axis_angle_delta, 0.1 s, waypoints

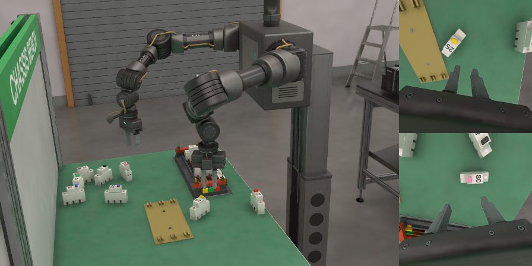R 599 -157 152, -1 0 -100, 49 -87 -1, 62. L 351 260 143, 0 0 -100, -94 33 0, 24. Base. Camera 601 1718 895, -14 -92 -35, -99 17 -4

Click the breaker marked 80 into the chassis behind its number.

right position: 4.2 -1.5 -5.0; rotation: -0.03 -0.04 -1.00 9.5
left position: 0.0 0.0 0.0; rotation: 0.22 0.20 -0.95 0.1
base: 0.0 0.0 0.0
